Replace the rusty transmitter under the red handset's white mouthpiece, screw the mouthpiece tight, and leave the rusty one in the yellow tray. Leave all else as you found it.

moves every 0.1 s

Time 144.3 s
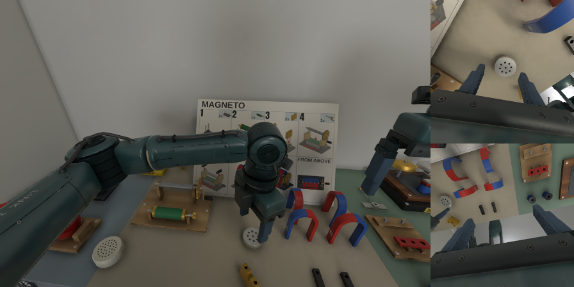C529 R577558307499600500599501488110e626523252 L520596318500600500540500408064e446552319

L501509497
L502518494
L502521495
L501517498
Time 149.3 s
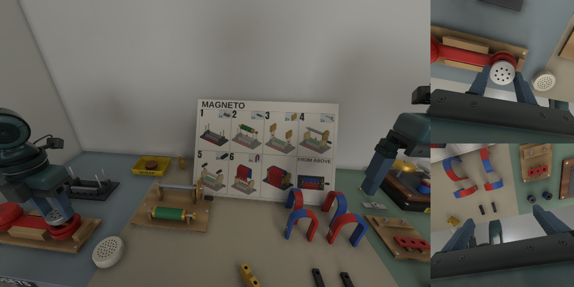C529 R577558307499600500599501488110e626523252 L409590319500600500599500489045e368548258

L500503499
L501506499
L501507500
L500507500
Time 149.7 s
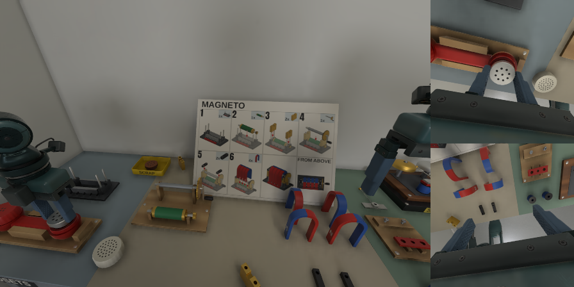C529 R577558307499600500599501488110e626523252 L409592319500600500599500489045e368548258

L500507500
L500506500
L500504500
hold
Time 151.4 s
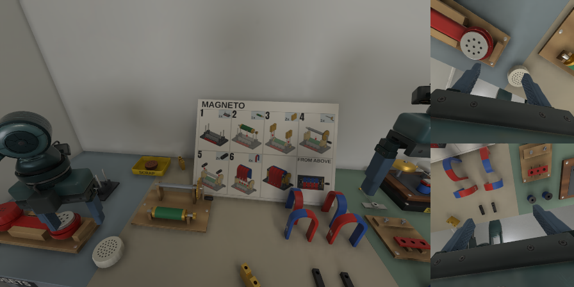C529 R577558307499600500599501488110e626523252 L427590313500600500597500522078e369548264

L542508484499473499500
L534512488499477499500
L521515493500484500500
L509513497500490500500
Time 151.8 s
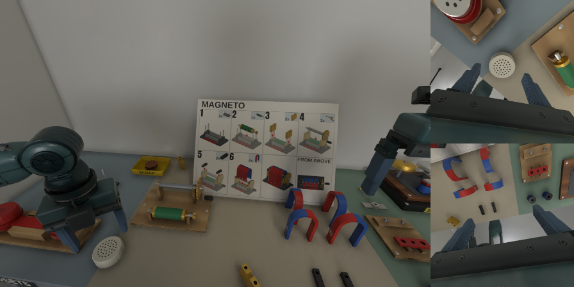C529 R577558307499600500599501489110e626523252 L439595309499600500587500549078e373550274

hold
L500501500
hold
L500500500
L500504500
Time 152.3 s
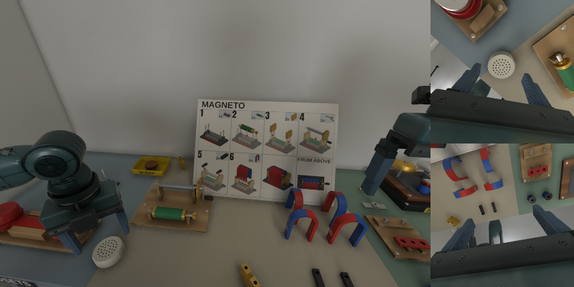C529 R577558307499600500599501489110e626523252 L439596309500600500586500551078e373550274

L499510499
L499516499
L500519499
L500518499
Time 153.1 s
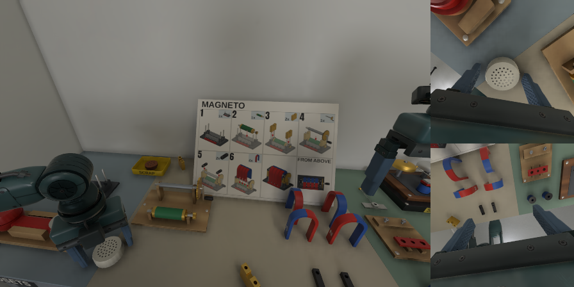C529 R577558307499600500599501488110e626523252 L439606308500600500586500551078e373553273

L500500500500500500470
hold
hold
hold
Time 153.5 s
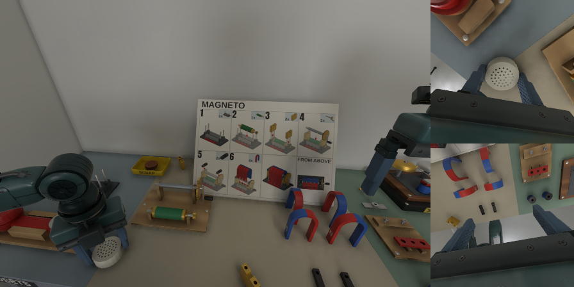C529 R577558307499600500599501488110e626523252 L439606308500600500586500551059e373553273

hold
hold
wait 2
L500491500500496500500
L499481500500489500500
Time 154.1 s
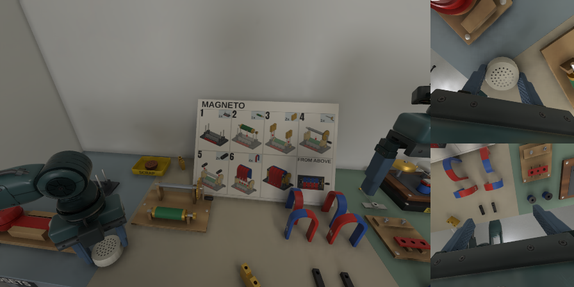C529 R577558307499600500599501488110e626523252 L439604308500600500584500555058e373553273

L498470501500477500500
Re500499500 L495464502500466500500e499488498
L488466505500459499500
L480471508499456499500
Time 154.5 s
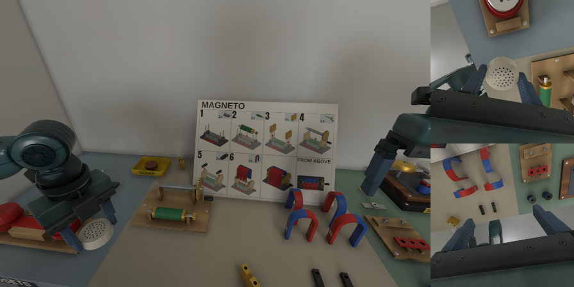C529 R577558307499600500599501488110e626523252 L435590310500600501546499589058e372549272

L471481511499455500500
L464488513500455500500
L460495515500456500500
L459500515500457500500
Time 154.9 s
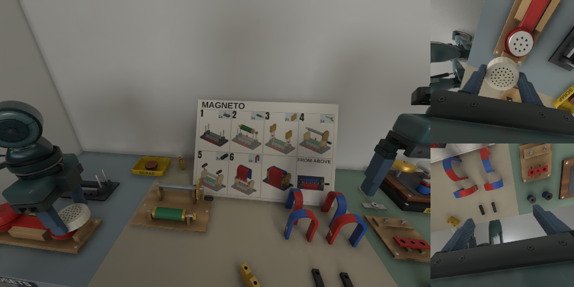C529 R577558307499600500599501489110e626523252 L420586315500600500483500599058e369548264

L463504514500461500500
L471506511500468500500
L481509508500478501500
L490511504500488501500
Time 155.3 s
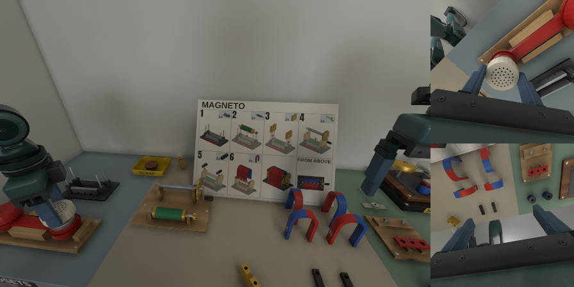C529 R577558307499600500599501488110e626523252 L409589319500600500445500583058e368548259

L496508502501495500500
L499503500
L500501500500500500500
L501500500
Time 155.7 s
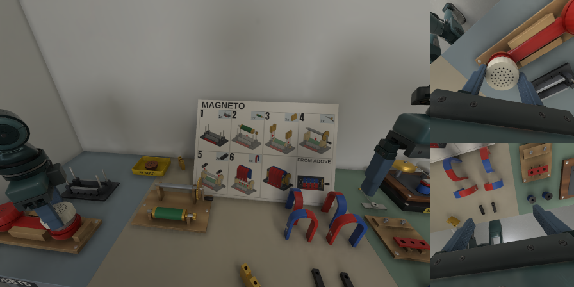C529 R577558307499600500599501488110e626523252 L409590319500600500442500582058e367548258

hold
L500500500
L501503500
L501506500
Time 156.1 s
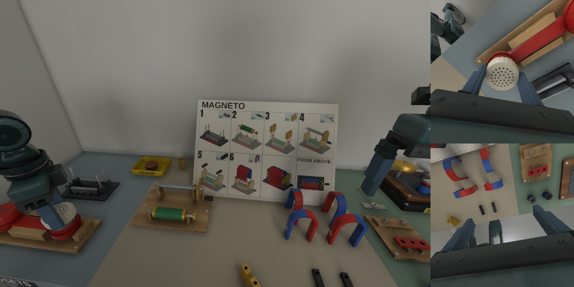C529 R577558307499600500599501488110e626523252 L409591319500600500442500582058e368549258

L501508500
L500508500
L500507500
L500506500
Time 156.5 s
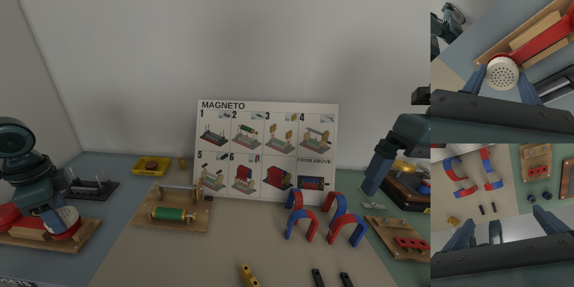C529 R577558307499600500599501489110e626523252 L409594319500600500442500582058e367549257

L500504500
hold
hold
L500500500500519500500
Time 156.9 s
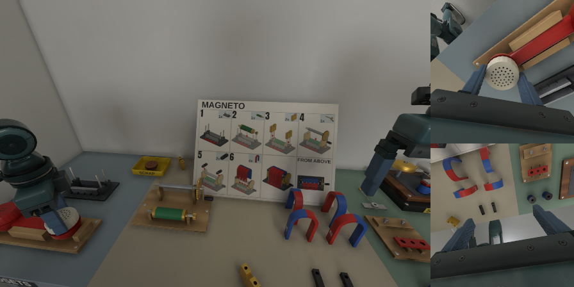C529 R577558307499600500599501489110e626523252 L409595319500600500445500583058e367549257

L500501500500538500500
L500501500500550500500
L500501500500555500500
L500501500500557500500
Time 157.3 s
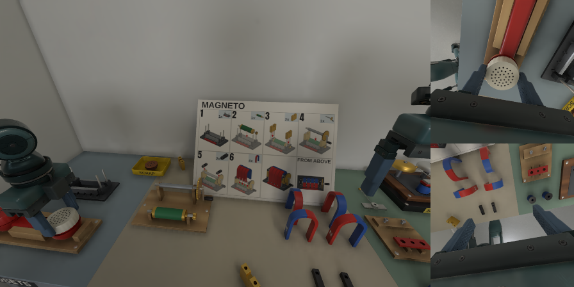C529 R577558307499600500599501489110e626523252 L409595319500600500515500599058e367549258

L500501500500557500500
L500501500500557500500
L500501500501558500500
L501501500501557500500
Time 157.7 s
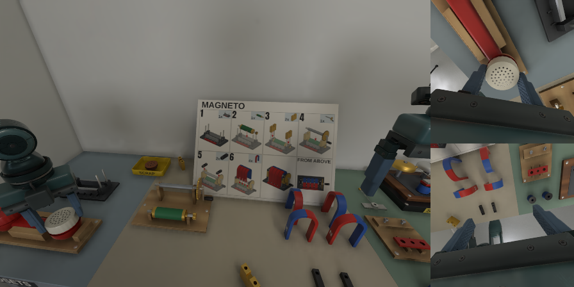C529 R577558307499600500599501489110e626523252 L409595319500600500583500555058e367549257

L501501500500557500500
L501501501500558500500
L500501501500557500500
L500501500500558500500
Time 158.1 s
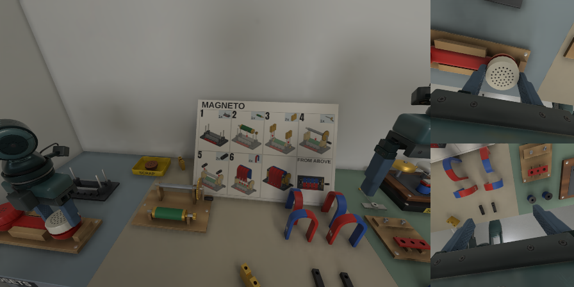C529 R577558307499600500599501488110e626523252 L409595319500600500597500476058e367549258

L500501500500558500500
L500501500500557500500
L501501500500558500500
L501501500501557500500
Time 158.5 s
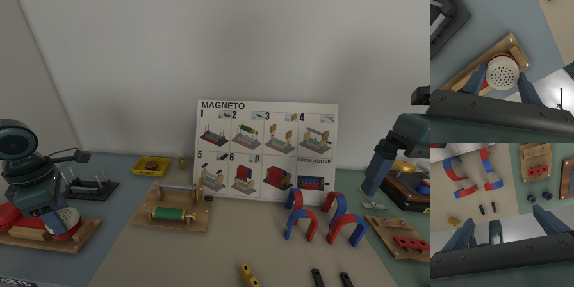C529 R577558307499600500599501488110e626523252 L409595319500600499547500412058e368549258

L500501500501557500500
L500501500500558500500
L500501500500558500500
L500501500500557500500
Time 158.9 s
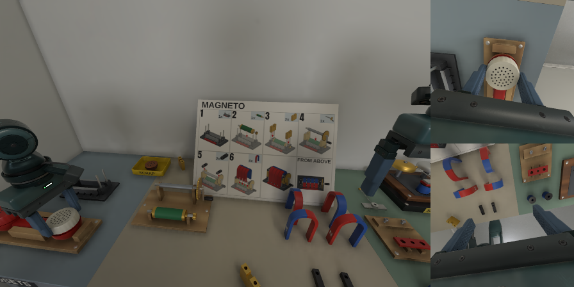C529 R577558307499600500599501488110e626523252 L409595319500600499466500406058e367549258

L500501500501557500500
L500501500501557500500
L500501500501558501500
L500501500500557501500
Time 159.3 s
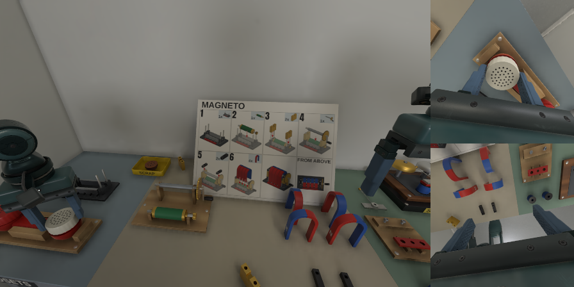C529 R577558307499600500599501488110e626523252 L409595319500600500407500462058e367549258

L500501500500557501500
L500501500500552500500
L500501500501547500510
L500501500501528501508
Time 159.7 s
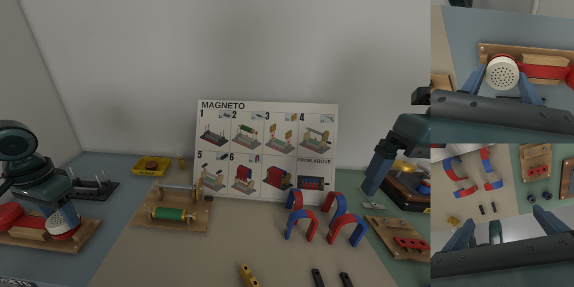C529 R577558307499600500599501489110e626523252 L409596319500600500405500531065e367550258

L499500500500511500500
hold
L500500500500497500500
L500500500500481500500
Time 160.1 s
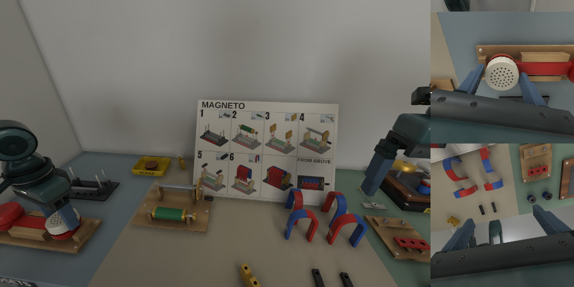C529 R577558307499600500599501488110e626523252 L409595319500600500405500531066e367550258

L500500500500463500500
L500500500500451500500
L500500500500445499500
L500500500500444499500
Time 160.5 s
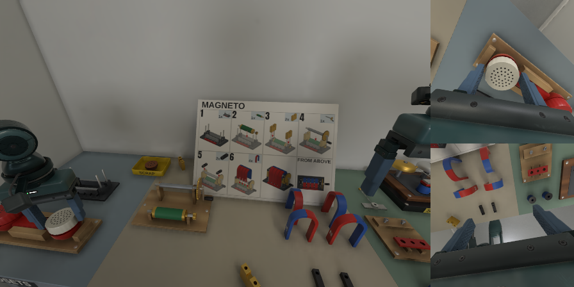C529 R577558307499600500599501489110e626523252 L409595319500600500408500461066e367550258

L500500500500443500500
L500500500500442500500
L500500500500443499500
L500500500500443499500
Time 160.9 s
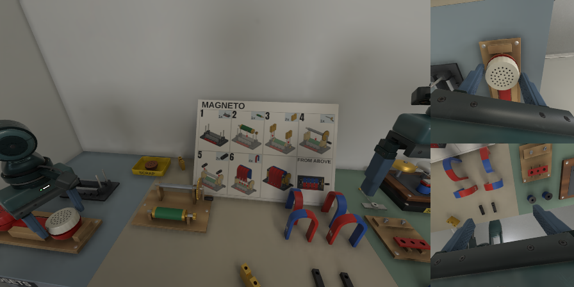C529 R577558307499600500599501488110e626523252 L409595319500600500467500406066e367550257

L500500500500442499500
L500500500499442500500
L500500500499443499500
L500500501500443499500
